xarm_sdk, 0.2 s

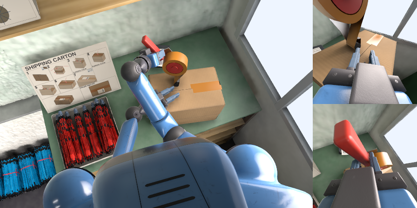R 635 -71 411, 62 -54 -57, -24 -82 51, 28. L 521 -129 245, 44 -88 -17, -89 -45 0, 30. Base. Camera 15 24 1416, 37 -5 -93, -14 -99 0
right.set_servo_cartesian([634.6, -70.6, 410.7, 138.2, -39.7, 13.3])
right.set_gripper_position(257)
left.set_servo_cartesian([521.4, -129.4, 244.7, -179.9, -79.9, -63.4])
left.set_gripper_position(274)
base.move(0.0, 0.0, 0.0)

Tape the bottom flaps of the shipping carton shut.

right.set_servo_cartesian([642.8, -52.9, 404.3, 135.9, -38.5, 15.3])
right.set_gripper_position(0)
left.set_servo_cartesian([522.4, -131.7, 233.3, -180.2, -80.1, -62.4])
base.move(0.1, 0.0, 0.0)
